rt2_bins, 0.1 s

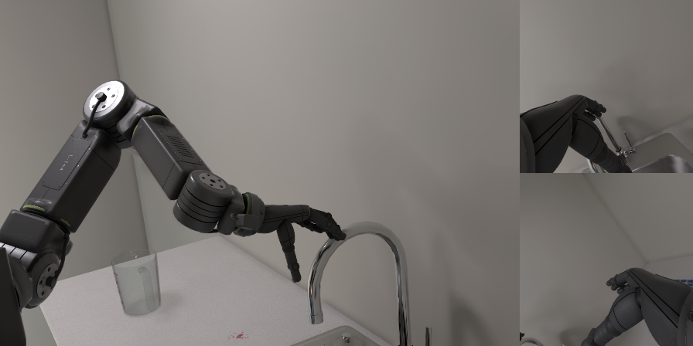R 493 -51 376, 23 96 -14, 97 -22 5, 81, tips 13 -10 103, 18 89 104, 3 90 105, -11 90 102, -24 88 86. L 517 339 364, 45 11 -89, -56 -74 -37, 81, tips 13 10 103, 18 -89 104, 4 -90 105, -10 -90 102, -23 -85 87. Camera 727 -519 733, -31 92 -25, 95 29 -11

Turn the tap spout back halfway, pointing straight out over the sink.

0 128 128 128 128 128 128 0 128 128 128 128 128 128 128 128 128 128 128 128 128 128 128 123 123 138 128 128 128 0 128 128 128 128 128 128 128 128 128 128 128 128 128 128 128
